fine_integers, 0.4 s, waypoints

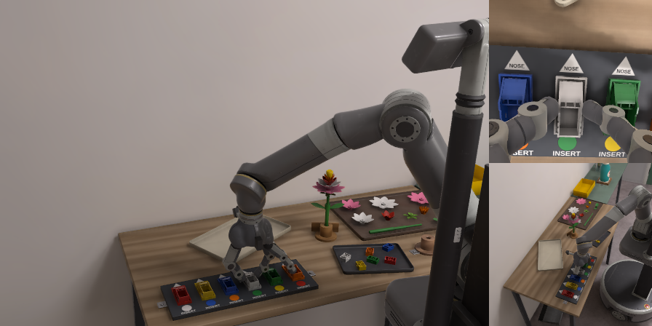R 309 483 42, 14 -2 -99, 16 -99 4, 23, tips 0 -24 176, 30 112 167, 0 22 178, -30 111 167. Camera -927 744 845, 91 -18 -36, -20 -98 0
30949,48320,4243,30962,2543,2089,2308,0,-2431,17578,3034,11205,16741,0,2207,17818,-3034,11107,16705

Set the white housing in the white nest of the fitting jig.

30958,48347,4118,30959,2542,2085,3151,0,-2973,17603,3034,11345,16714,0,2676,17848,-3034,11114,16713
